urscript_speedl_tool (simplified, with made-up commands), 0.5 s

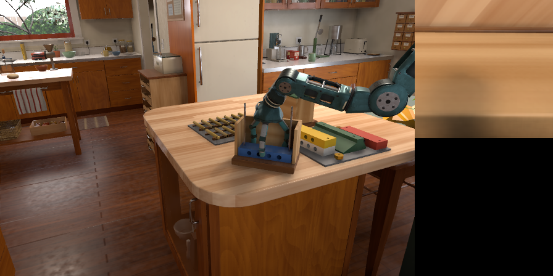R 193 409 945, -1 100 -1, 59 0 -80, 108, tips 0 -63 153, 54 31 153, -55 32 152. Base. Camera 1377, -1 37 93, 100 3 0

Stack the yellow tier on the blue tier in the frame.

speedl(in_tool([-0.001, 0.000, -0.024, 0.00, 0.00, 0.00]), a=5)
rq_move(66)
set_thumb([0.000, 0.000, 0.000])
set_index([0.000, 0.000, 0.000])
set_middle([0.000, 0.000, 0.000])
set_base([0.000, 0.000, 0.000])
